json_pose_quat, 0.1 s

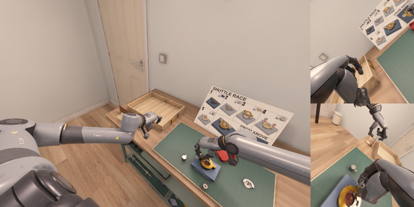R 542 7 877, 0 0 -100, 17 99 0, 11, tips 17 33 123, 25 61 124, 6 60 124, -14 43 56. L 558 305 926, 34 6 -94, -92 21 -32, 20, tips 17 -21 108, 26 -72 109, 6 -44 75, -13 -40 66. Camera 126 45 1440, 71 41 -57, 50 -87 0
{"right": {"position": [0.542, 0.007, 0.877], "rotation": [0.001, -0.084, -0.996, -0.001], "gripper": 0.011, "thumb": [0.017, 0.033, 0.123], "index": [0.025, 0.061, 0.124], "middle": [0.006, 0.060, 0.124], "ring": [-0.014, 0.043, 0.056]}, "left": {"position": [0.558, 0.305, 0.926], "rotation": [0.155, -0.623, 0.762, -0.086], "gripper": 0.020, "thumb": [0.017, -0.021, 0.108], "index": [0.026, -0.072, 0.109], "middle": [0.006, -0.044, 0.075], "ring": [-0.013, -0.040, 0.066]}}

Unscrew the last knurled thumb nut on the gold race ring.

{"right": {"position": [0.543, 0.006, 0.877], "rotation": [-0.001, 0.068, -0.998, 0.002], "gripper": 0.000, "thumb": [0.019, 0.052, 0.116], "index": [0.024, 0.049, 0.121], "middle": [0.006, 0.051, 0.120], "ring": [-0.013, 0.042, 0.056]}, "left": {"position": [0.558, 0.304, 0.926], "gripper": 0.021}}
